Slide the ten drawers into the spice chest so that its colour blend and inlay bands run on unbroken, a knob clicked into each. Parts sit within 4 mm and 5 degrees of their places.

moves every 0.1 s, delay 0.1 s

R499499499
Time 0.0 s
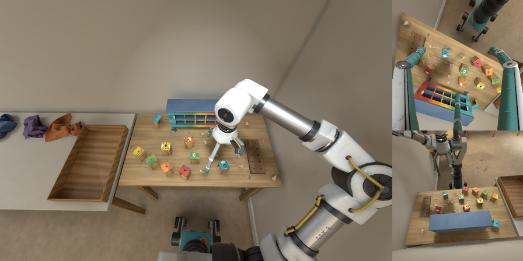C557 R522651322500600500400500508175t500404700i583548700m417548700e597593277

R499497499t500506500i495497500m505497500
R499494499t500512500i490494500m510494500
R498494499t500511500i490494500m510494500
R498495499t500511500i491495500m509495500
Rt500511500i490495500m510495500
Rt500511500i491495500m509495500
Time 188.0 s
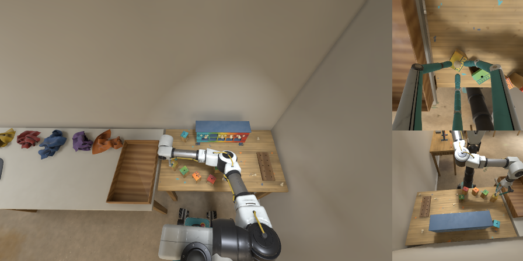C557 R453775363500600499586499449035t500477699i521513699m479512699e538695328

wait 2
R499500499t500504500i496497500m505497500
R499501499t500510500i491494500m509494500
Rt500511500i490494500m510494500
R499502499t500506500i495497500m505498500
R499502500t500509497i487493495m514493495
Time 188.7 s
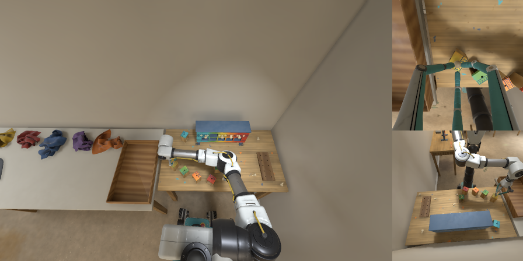C557 R453775363500600499586499449016t500486699i513507699m487507700e538695328

R499502500t500501500i499499500m502499500
R498502500t500503499i495497498m505497498
R498503499t500518493i478488489m522487489
R499505499t500498501i501501501m499500501
R499507499t500501500i496498499m505497499
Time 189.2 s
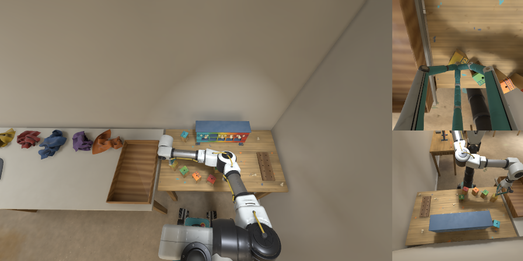C557 R453776363500600499586499449000t500494697i505502696m496502697e537696328

R500508499t500497502i503502503m497502502
R499508499t500503499i495498499m505497498
R500509499t500501500i498500500m502499500
R500512499t500511496i486493494m514492494
R500513499500500500500t500504499i494498499m506497499
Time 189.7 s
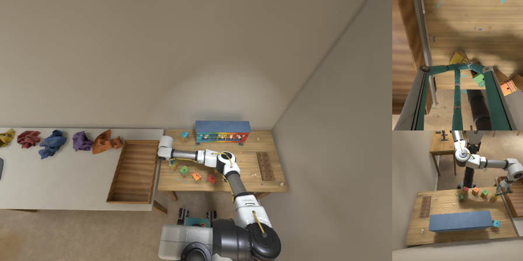C556 R453778363500600500586500449000t500492698i506502697m495502697e536697328

R499513500t500501500i498500500m502500500
Rt500503499i495498499m505498499
Rt500505498i493497499m507497499
R500512499t500506498i492496499m508496499
Rt500503499i495498500m506497500
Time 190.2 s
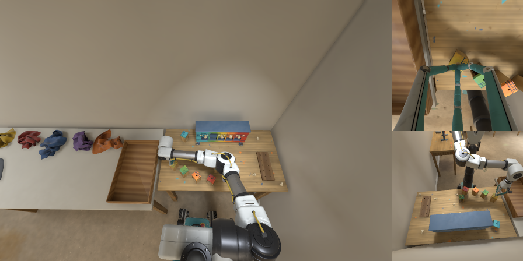C556 R452779365500600500586500449000t500493698i505502696m496502696e535697329

Rt500504499i494497500
hold
Rt500505498i493496499m507496499
R500509499
R500500499t500498500i500501501m500501501
R500492499499500499500t500489501i510507503m489507503
R499491499498500497500t500484501i516510503m484510503
R497492500498500495500m486509502
R496496500497500493500
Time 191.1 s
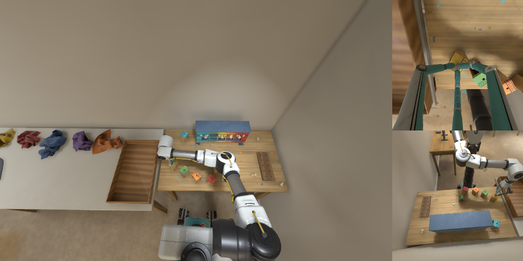C557 R453777363501600499586498449020t500482699i514508699m486508699e535696328

R495499501496500492500
R496500501495500491500
R495500501495500491500
R496500500496500492500
R497502500497500493500
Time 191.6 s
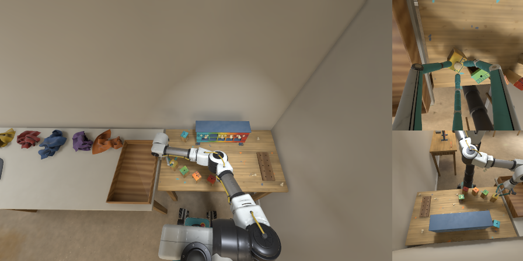C557 R452777363513599492585485450035t500476699i521512699m479512700e524692327

R499505499498500494500
R500508498498500496500
R501511498
R502510498
R502507498
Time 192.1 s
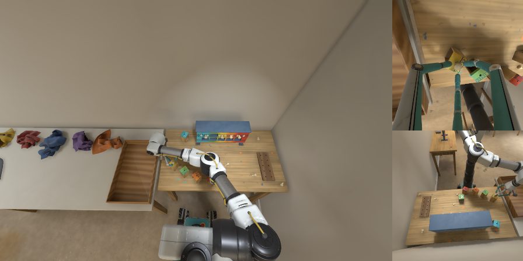C557 R453780363520597488584476450035t500476699i521512699m479512700e515691324

hold
hold
hold
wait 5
Rt500503500i497498500m503498500
Rt500509500i492495500m508495500
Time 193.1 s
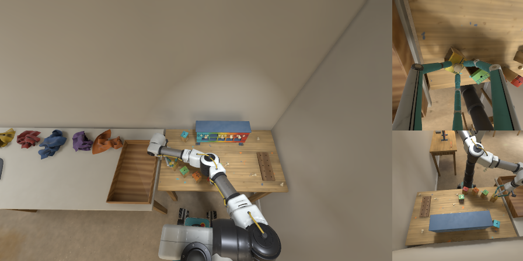C557 R453782363520597488584476451035t500476699i520512699m479512700e515692324

Rt500511500i490494500m510494500
Rt500501500i498499499m502499499
Rt500505498i491495496m509495496
Rt500512495i483490492m517490492
Rt500518494i477487491m522487491
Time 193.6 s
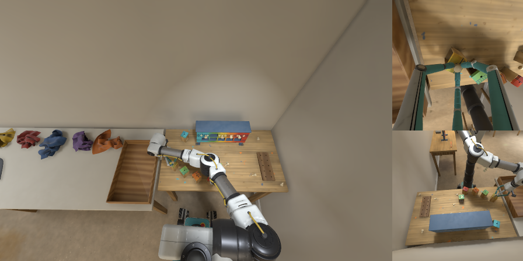C557 R453782363520597488584476451019t500484699i514508699m486508699e515692324

Rt500517494m522487491
Ri478487491m523487491
Rt500517494i477487490m523487490
R501498499m524487490
R501494499t500518493m524486489
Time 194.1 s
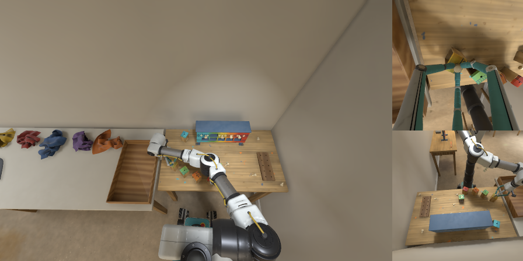C557 R453782363520597488584476451017t500485698i513507699m487507699e515692324

R502488499501501500500
R507478498504502500500i476487489
R516471498508504500500t500517494
R529466498514506501500
R542466497520509502500
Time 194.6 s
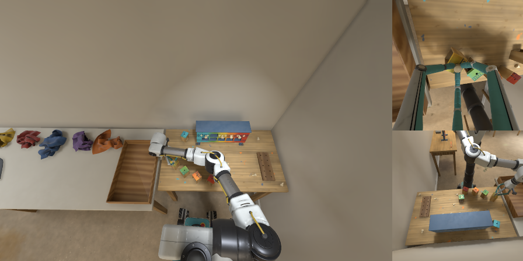C557 R457774363520598494582480447017t500486698i513507699m487508699e522691326

R556469496526512504500
R566474495531515507500
R574480495534516510500
R578487494536516512500
R579494495536516515500
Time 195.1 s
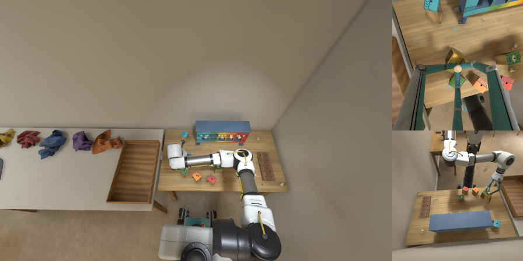C557 R482763365514594533570514430016t500486698i513507699m487508699e558692330

R579500497536515517500
R579507499536514520500
R579514501536512522500
R579521503536510523500
R580527506536508524500
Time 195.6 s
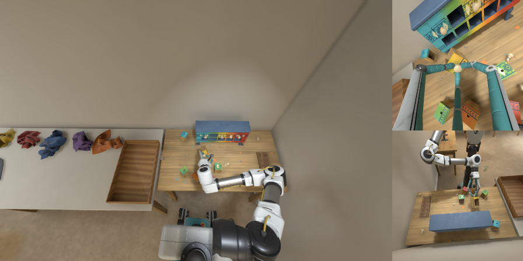C557 R516764369503566575542567439016t500486698i513507699m487508699e598700310

R577532508534505524500
R572534511532502524500e536504444
R559531513526500521500e519503466
R545525515519498516500
R527516514512498511500
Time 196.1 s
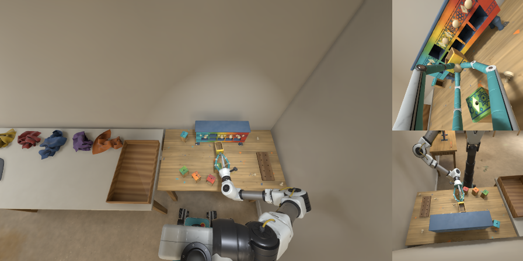C556 R545775376493525597510596476016t500486698i513507699m487508699e618704283

R514507512
R504501507503500503500
hold
hold
hold
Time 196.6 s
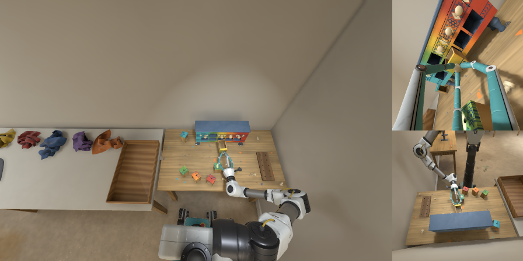C556 R551778379490517598503599484016t500486698i513507699m487508699e618705282

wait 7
R498498500
hold
hold
hold
R498498502499499498500
R498497505498499497500
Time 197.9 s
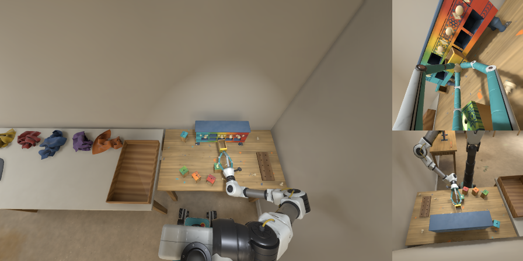C556 R551777380490517598503599484016t500486698i513507699m487508699e618705282

R498497507498499497500
R498498507
R499499506
R499499505
R501499504
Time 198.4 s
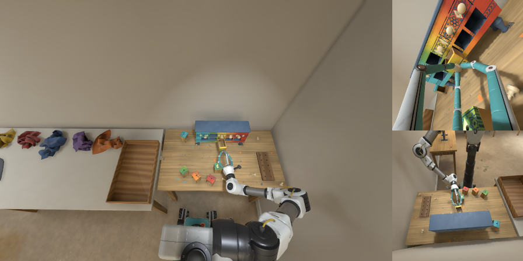C556 R550777383490519598506598481016t500486698i513507699m487508699e618704283

R501498503
R502498503
R501498503
R499498504500501500500
R497498505500502500500
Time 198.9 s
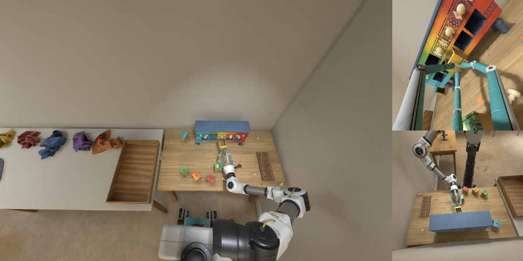C556 R551777384490519598506598481016t500486698i513507699m487508699e618704283

R496499504
R497499501500502500500
hold
hold
hold
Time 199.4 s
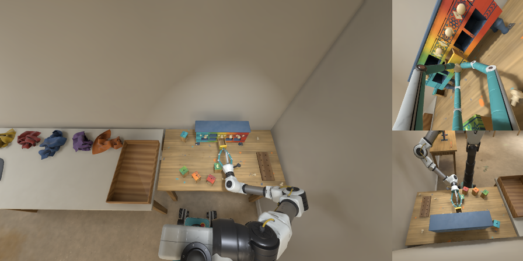C556 R551777386492519598505598481016t500486698i513507699m487508699e617705284

R495499504500503500500
R491499511500505500500
R489500521501507500500
R490500529501507500500e480510518
R492500535500505500500
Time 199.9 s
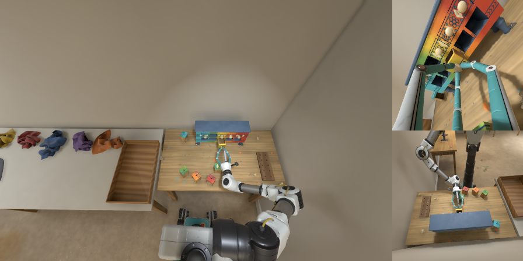C556 R549777391497519598504598481016t500486698i513507699m487508699e613708286

R495499537500503500500
R497499532
R499498524
R499498516
R499498510
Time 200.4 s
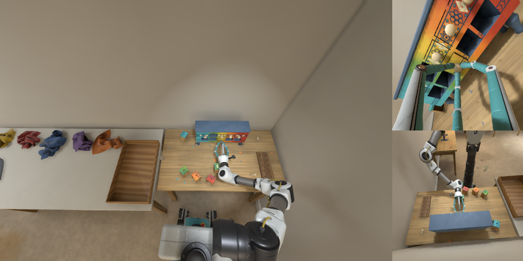C556 R548778404501519598503598481016t500486698i513507698m487508699e606710293

R499498505
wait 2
Rt500512496i482489492m519489492
Rt500504499i494496498m507496498
Rt500499500i501500500m499500500
Rt500499500i501501500m499501500
Rt500498500i501501500m499501500
Rt500498500i501501500m499501500
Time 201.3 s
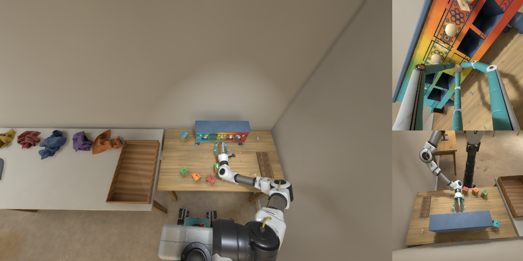C556 R548777406501519598503598481021t500484698i515509699m485509699e606710295

Rt500495500i504502500m496502500
Rt500495501i505502500m495502500
Rt500496501
hold
Rt500498500
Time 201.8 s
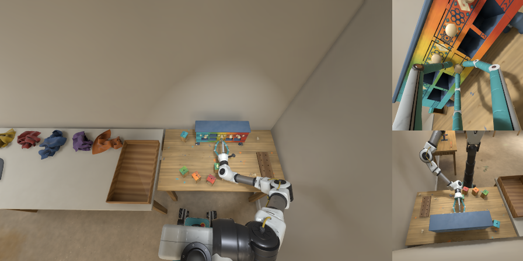C556 R548777406501519598503598481033t500478699i520511699m480512699e606710294

R498499499i500501500
hold
R498499496
R500499492500501500500
R504499485499503503500
R510500478499507507500
R519501469498513514500e511503482
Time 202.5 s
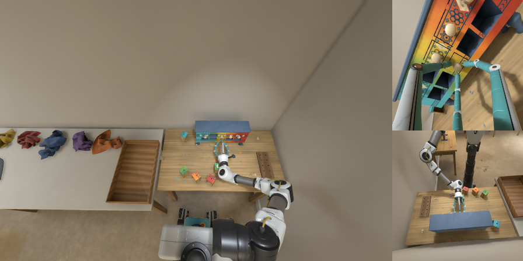C557 R548778404502519598502598481034t500476699i520512699m480512699e606710293

R528501463498520521500
R538501460500527528500
R545502458502532534500
R550503458506536537500
R552503458509537539500e507512469
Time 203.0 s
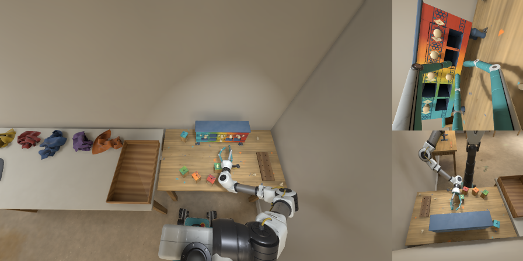C556 R563779389524525594464592484034t500476699i520512699m480512699e611714283

R553503459512538539500e507509470
R553503460515538539500e509506470
R554503460517539539500
R554502460518539539500
R555501460519539539500
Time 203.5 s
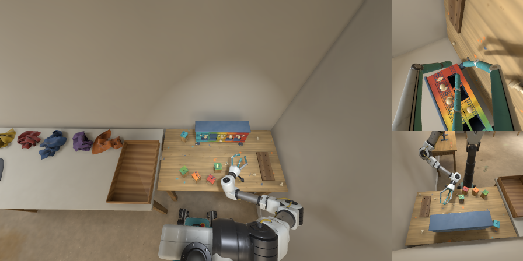C556 R588782371555534576422555531034t500476699i520512699m480512699e614717270

R556501460520539538500
R557500460520540538500e523482467
R557500461520540537500e525475468
R557499461519541536500e527469469
R558500461517542534500e528463470
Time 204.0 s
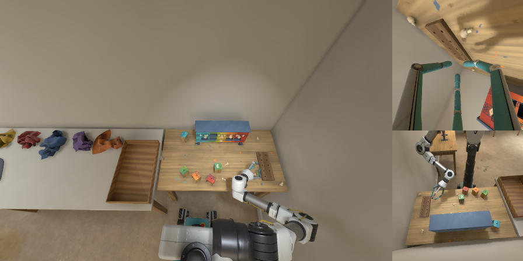C556 R614784352568553552442495581034t500476699i520512699m480512699e623712255

R559499461515543532500
R559500462513544530500
R557501465510542526500
R553504468507539522500
R545506474505532516500
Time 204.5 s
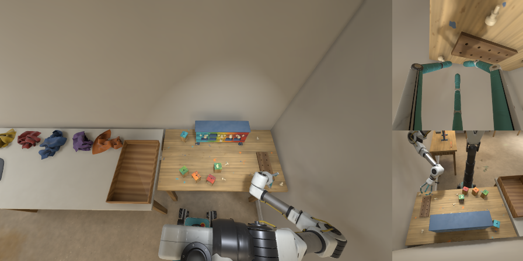C556 R639786334561575524511462592034t500476699i520512699m480512699e633695244

R536508481503525511500
R523508488501515506500
R514507494500508503500
hold
hold
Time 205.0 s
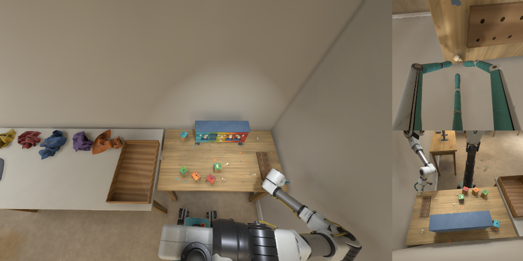C556 R653791325553584508547463580034t500476699i520512699m480512699e636688242

hold
R499499499
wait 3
R500501499
R501506500500501500500t500505499i493496498m507496498
R503513501500503500500t500501500i499499500m501499500
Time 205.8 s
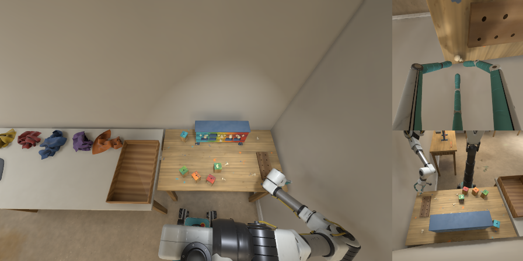C556 R654792325553584507548463580034t500476699i520512699m480511699e636688242

R504519503500504500500t500503499i496497499m504498499
R506522503t500510497i488493496m512493496
R507522503500503500500t500501500i499499500m502499500
R508519501t500496502i506503502m494503502
R507516501i509505503m491505503e495509504
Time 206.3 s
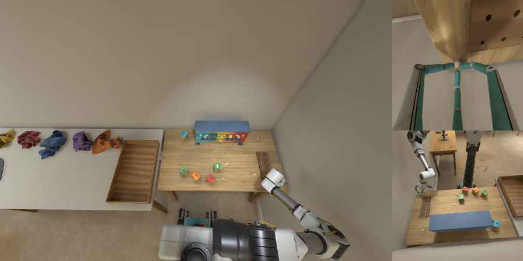C556 R657801326553585504552464578017t500482698i512507697m488507697e633696243

R506511500
R504507500
hold
hold
Rt500498501
